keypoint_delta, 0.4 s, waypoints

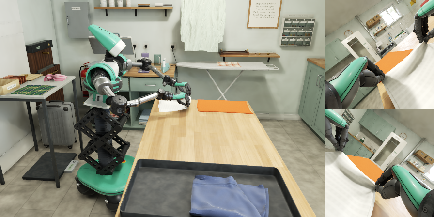R 171 681 1815, 57 81 13, 78 -59 20, 0, tips 15 41 123, 21 52 126, 5 49 125, -12 47 122, -28 49 110. L 202 680 2023, 53 81 -26, -72 59 36, 0, tips 17 -46 124, 23 -51 126, 7 -47 126, -13 -47 122, -28 -49 109. Base. Camera 879, 0 37 93, 100 0 0

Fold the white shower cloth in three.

R525499505465518490468524491t504527486i498481491m500491496l500501500 L524500495471517514474522513t502470484i495521491m497510494l500500500 B500500500
